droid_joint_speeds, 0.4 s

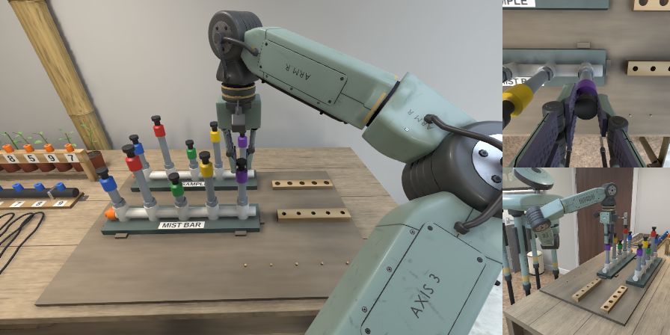R joints 56 119 -66 100 -56 106 -127, 644 25 215, 0 0 -100, 3 -100 0, 22. Torso joints 596. Base. Head 0 35. Camera 244 0 482, 82 0 -58, 0 -100 0

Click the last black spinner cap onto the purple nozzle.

[0.00, 0.00, 0.00, 0.00, 0.00, 0.00, 0.00, 0.70, 0.000, 0.000, 0.000, 0.000, 0.00, 0.00]
